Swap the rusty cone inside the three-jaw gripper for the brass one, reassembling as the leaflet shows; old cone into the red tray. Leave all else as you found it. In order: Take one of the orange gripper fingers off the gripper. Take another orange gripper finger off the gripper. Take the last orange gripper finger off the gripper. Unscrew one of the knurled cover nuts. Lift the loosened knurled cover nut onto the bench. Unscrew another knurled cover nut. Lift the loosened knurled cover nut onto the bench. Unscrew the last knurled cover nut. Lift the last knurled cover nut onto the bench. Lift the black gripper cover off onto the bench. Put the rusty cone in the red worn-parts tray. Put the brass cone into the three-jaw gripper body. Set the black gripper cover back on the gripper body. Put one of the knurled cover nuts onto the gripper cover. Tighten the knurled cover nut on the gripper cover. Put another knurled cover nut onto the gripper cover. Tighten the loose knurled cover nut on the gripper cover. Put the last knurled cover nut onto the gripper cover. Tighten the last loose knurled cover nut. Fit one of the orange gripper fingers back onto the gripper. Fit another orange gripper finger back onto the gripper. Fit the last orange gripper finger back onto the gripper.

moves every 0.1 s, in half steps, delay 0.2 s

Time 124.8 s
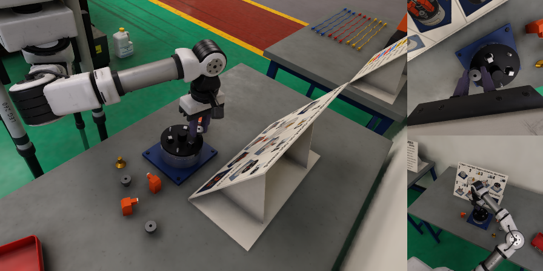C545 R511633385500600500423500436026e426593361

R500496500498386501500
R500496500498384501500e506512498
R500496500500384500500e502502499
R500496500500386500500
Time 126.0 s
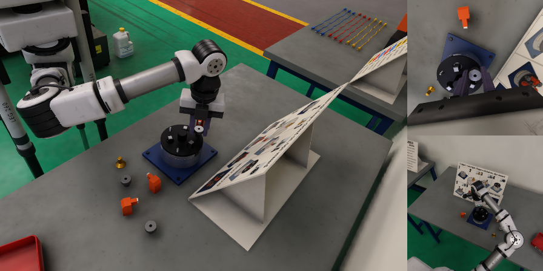C545 R511632385500600500600500501026e428599360

R498496501498386501500e504506499
R500500500500386500500e500500500
R500500500501384502500
R500498500498384501500
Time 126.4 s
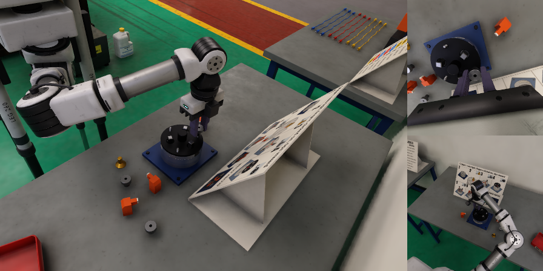C545 R511631385500600500567500574026e428599360

R500500500498392501500
R500500500500432500500
R500500500500474500500
hold
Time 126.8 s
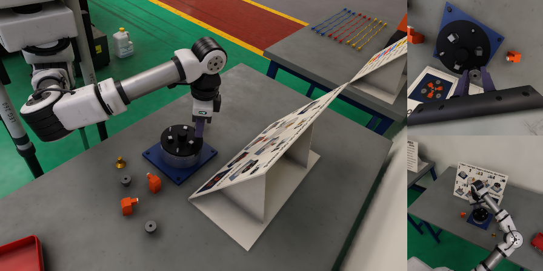C545 R511631385500600500503500600026e429602359

hold
R500492500
R498484501
R498480501
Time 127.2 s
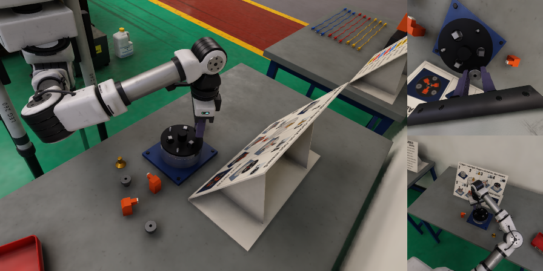C545 R511631385500600500491500600026e430603359

R500484500
hold
R500496500
hold
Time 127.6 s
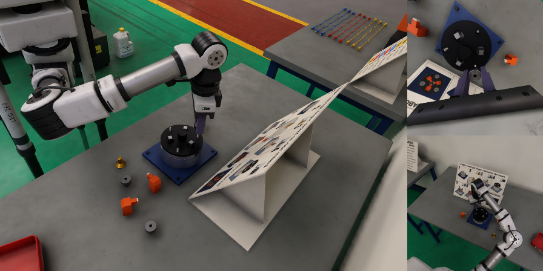C545 R511628385500600500491500600026e430601360

hold
R503494503500510500500
R508492506500524500500
R517498514500548500500
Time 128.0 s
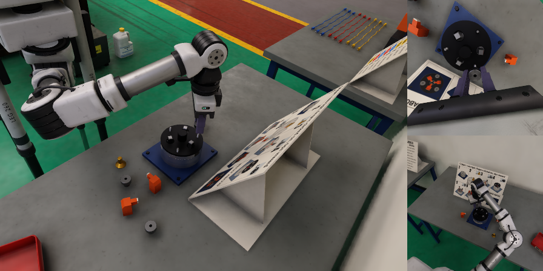C545 R511627385500600500492500600026e430601360

R522508519500570500500
R523516522500580500500
R523520522502582499500
R525522522502584499500
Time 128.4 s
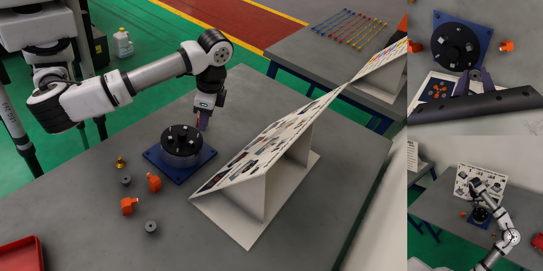C545 R514627388500600500523500597026e432598362

R525522522500584500500
R525522522499582498500
R524522524501582498500e515484515
R523522522502584499500
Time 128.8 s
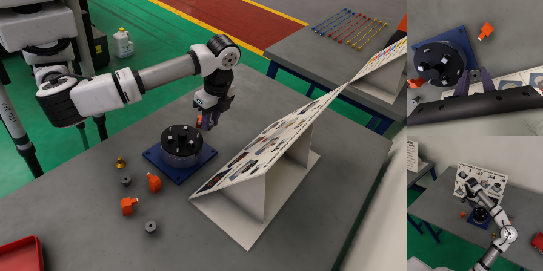C545 R519632392499600500574500568026e436596365

R525520522500584500500
R525522522500584500500
R523524522499582498500
R520532519501572498500
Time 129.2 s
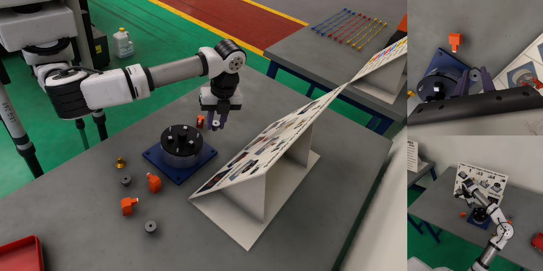C545 R524637397500600500600500507026e440593368

R517542516502558499500e518518503
R510546507500534500500e517538493
R505544503500514500500e509538489
R501532502
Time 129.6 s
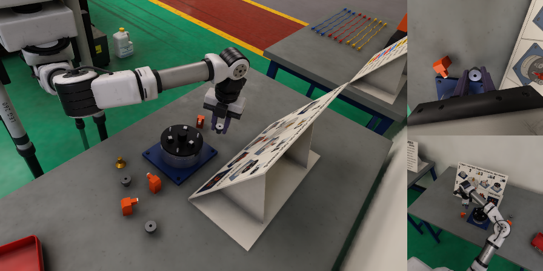C545 R528645401500600500592500461026e443594370

R500522500500500500515
R500510500500500500513
hold
hold
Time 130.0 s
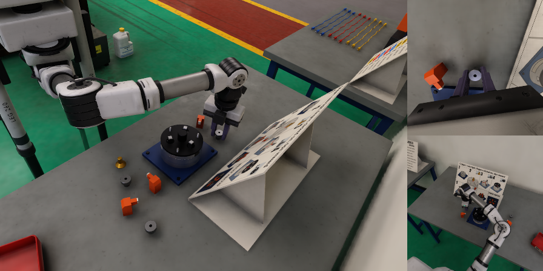C545 R529651401500600500591500458026e445600369

hold
hold
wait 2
R500488500
R500472500
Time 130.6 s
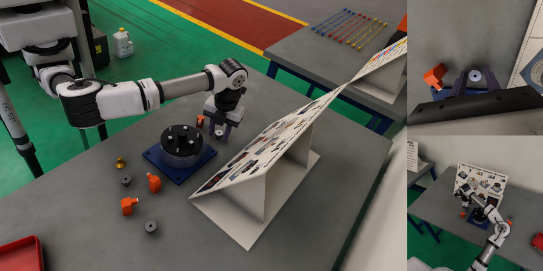C545 R529651401500600500591500458039e445600369

R500452500
R498442499500502500495
R487448491500510500500
R477460484500518500500
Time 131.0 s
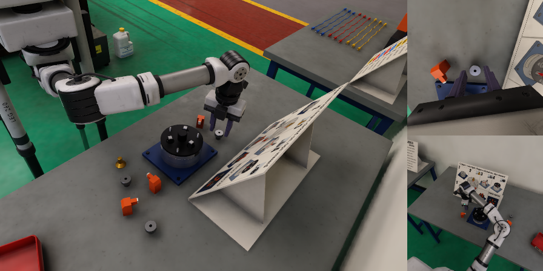C545 R529644401500600500591500458039e445597370

R466470475500528500500
R458474470500534500500
R454474470500538500500
R454476470500538500500e457492479
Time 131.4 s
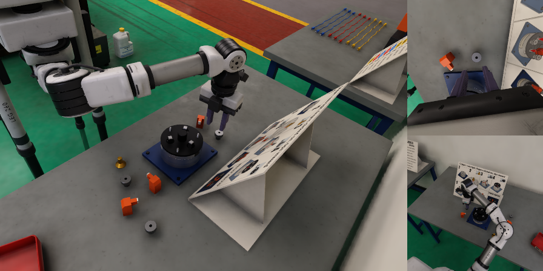C545 R523636398500600500583500445034e440592369

R456474469500536500500e460506476
R455476467501536502500e459502481
R453476468501538502500
R454474470500538500500
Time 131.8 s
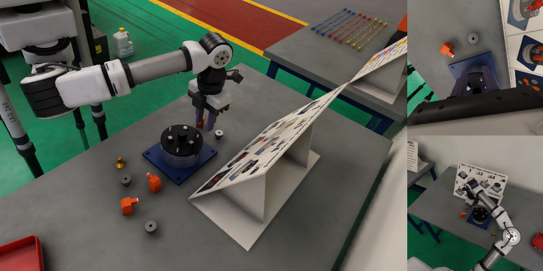C545 R514631391501600500566500425034e430591364

R454476470500536500500
R456482471500534500500
R464492475501530502500e464496492
R474502482501522502500e478510488
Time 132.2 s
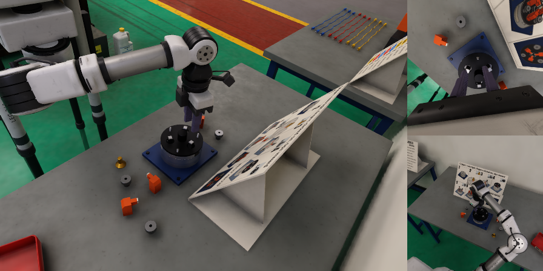C545 R504626385501600500543500410034e420587362

R487506489500512500500e492518488
Re502518491
hold
hold
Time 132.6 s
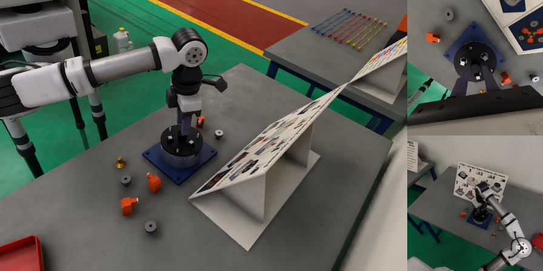C545 R499625382500600500531500405034e414588360

hold
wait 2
R499514498
R499526498
R501532498
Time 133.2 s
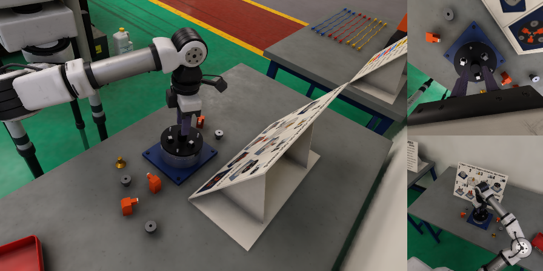C545 R500626382500600500531500405034e415590359

R502528499
R500516500
hold
R500500500
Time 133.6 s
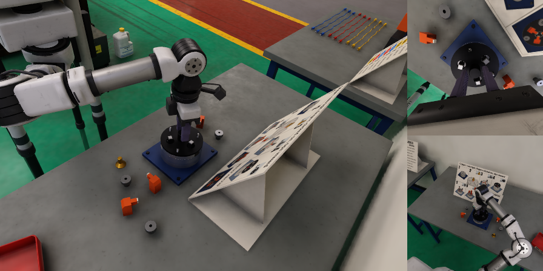C545 R500632381500600500531500405034e415592358

R500500500500500500479
hold
hold
hold
hold
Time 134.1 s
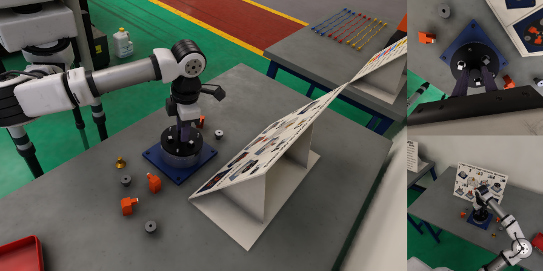C545 R500632381500600500531500405025e414593358

hold
hold
hold
R500492500
R500482500
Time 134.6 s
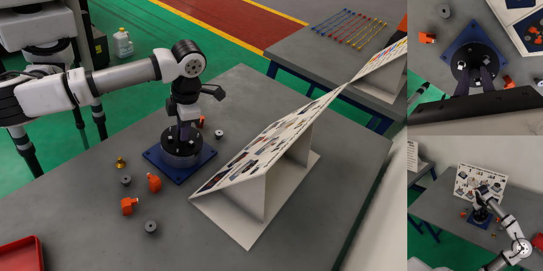C545 R500632381500600500531500405025e414593358

R500472500
R500468500
R501470502
R501474502
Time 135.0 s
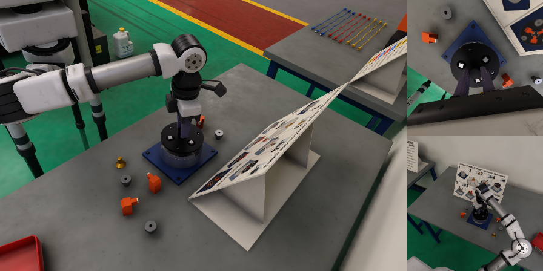C545 R500629381500600500531500405025e415591359

R500484500
hold
hold
hold
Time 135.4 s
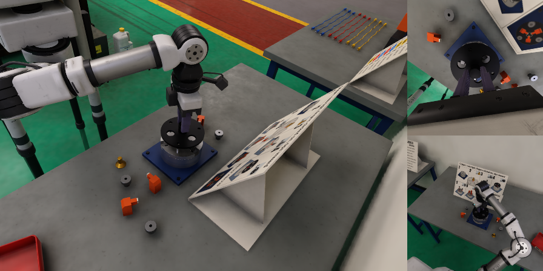C545 R500624381500600500531500405025e415589360

R501486502
R504474507
R516468520
R531476535
R549496555
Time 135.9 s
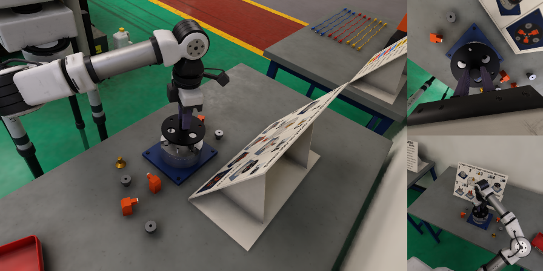C545 R500621382500600500531500405025e416588361

R562518570
R568532576
R568534576
R568534578
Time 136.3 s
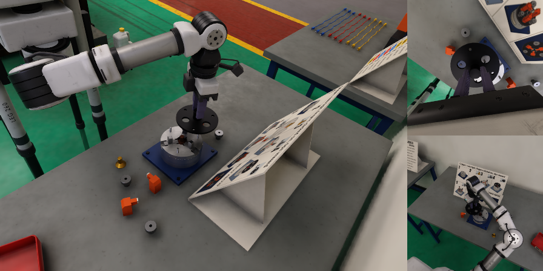C545 R511621394500600500531500405025e427586365

R568536578
R570536578
R568536578
R568534578
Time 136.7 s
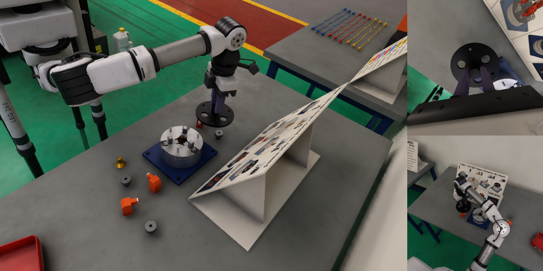C545 R525629410500600500531500405025e443588373

R565536573
R555540559
R539546543
R521548523
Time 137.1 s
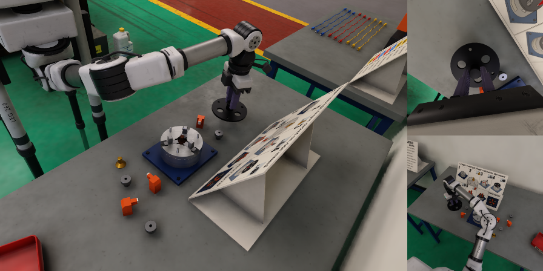C545 R539637426500600500531500405025e458592385

R507544508
R500532500
R499522498500500500514
R500510500500500500509
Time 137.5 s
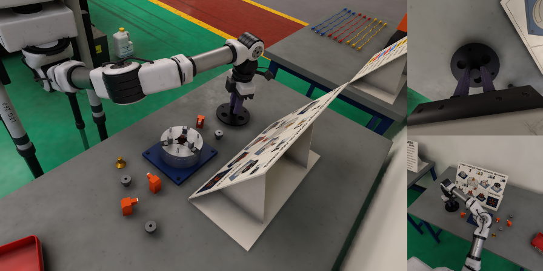C545 R543646430500600500531500405025e463597389

hold
hold
hold
hold
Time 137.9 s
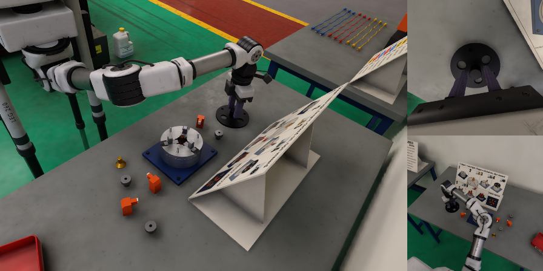C545 R543648430500600500531500405039e463598388

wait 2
R500486500
R499468498
R496448495
R488438489500504500486
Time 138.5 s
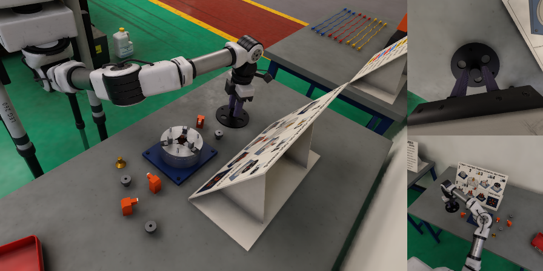C545 R543646430500600500531500405034e463598388

R469448472500512500500
R448464450500518500500
R433478432501524502500
R425478426501528502500e422488433
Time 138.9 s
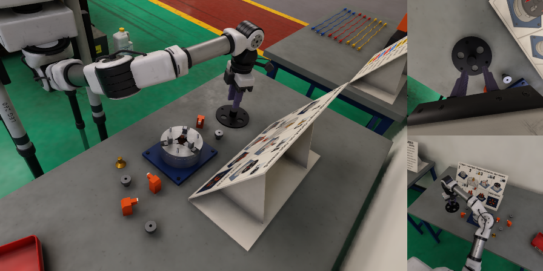C545 R539636426500600500526500403033e460592387

R420480423501530502500e424506430
R418480419500530500500e419508434
R418482419500530500500
R419480421501530502500
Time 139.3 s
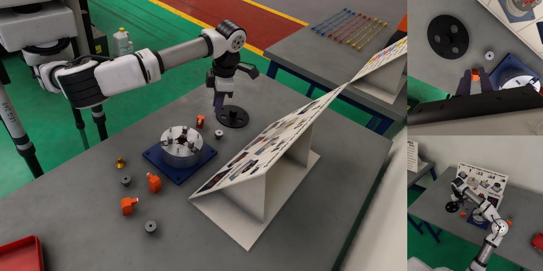C545 R525631413500600500509500400020e445590374

R425484428501526502500
R436490437501524502500
R453502453501518502500
R471508471501510502500
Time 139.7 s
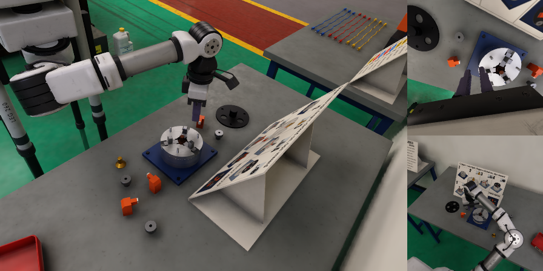C545 R507627395501600500487500401020e427589364

R485510485500504500500
R494504495500502500500
hold
hold
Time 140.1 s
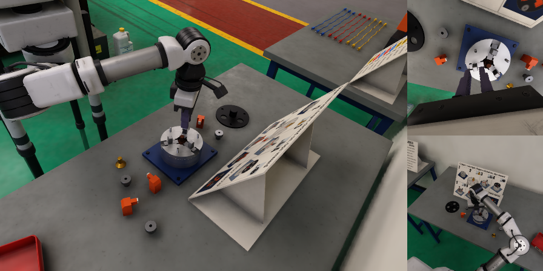C545 R501629390500600500480500402020e418589361

hold
R500502500
hold
hold
hold
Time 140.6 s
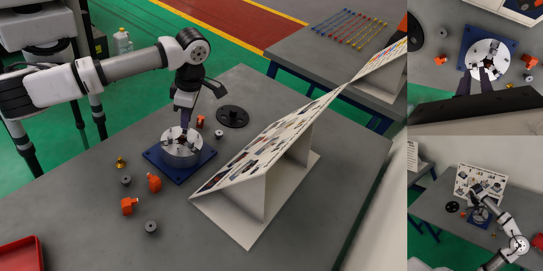C545 R501629390500600500479500402020e418589360

R500508500
R500520500
R501530502
R501534502
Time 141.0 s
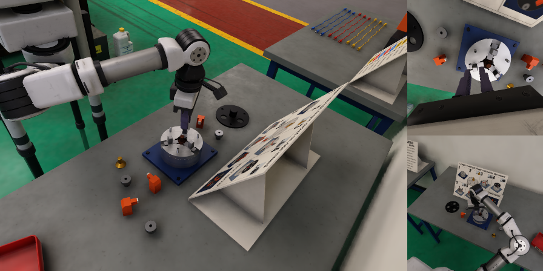C545 R501630390500600500479500402020e418589360

R500524508
R502512514
R503502516
R504498513
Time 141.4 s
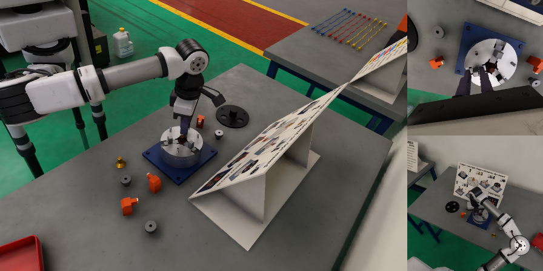C545 R501636391500600500479500402020e418592359

R502486506
R499474496500498500500
R501470487500488500500
R503474482500472500500
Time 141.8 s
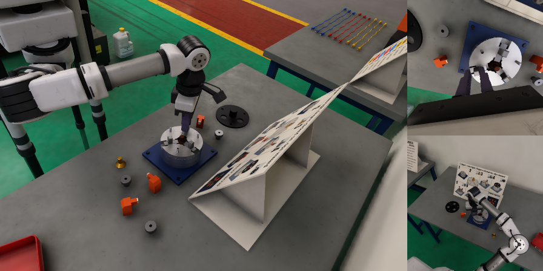C545 R502634393500600500480500402020e419591360

R508484471500448500500
R511494459500426500500
R511500453498416501500
R511500453498414501500
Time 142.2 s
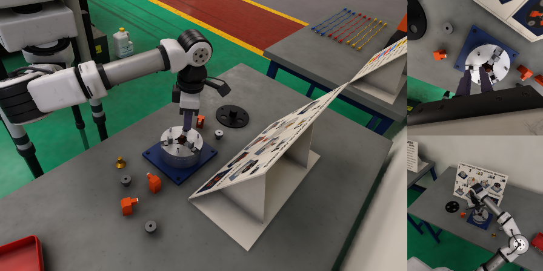C545 R503629388500600501506501400020e420592360

R512500455498418501500
R511504459500426500500e505516494
R507520473500450500500e493500498
R502532485500474500500e491502496
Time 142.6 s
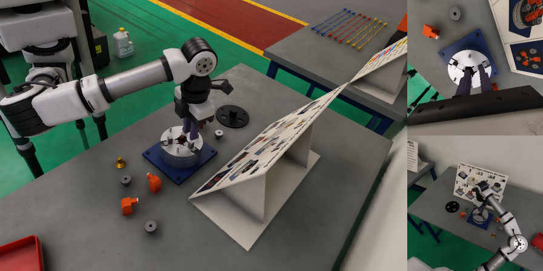C545 R505629378500600500561500421020e422598358

R504532493
R510522491
R514510490
R512500490
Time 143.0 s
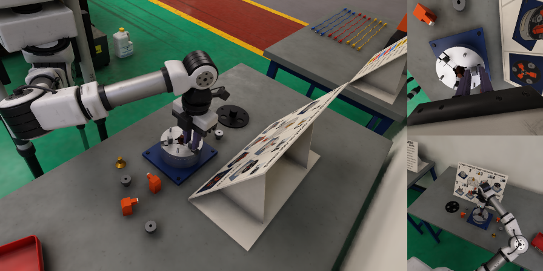C545 R506635375500600501574501433020e421599357

R505486496
R498474501500498500500
R491470505500486500500
R483474505498472501500
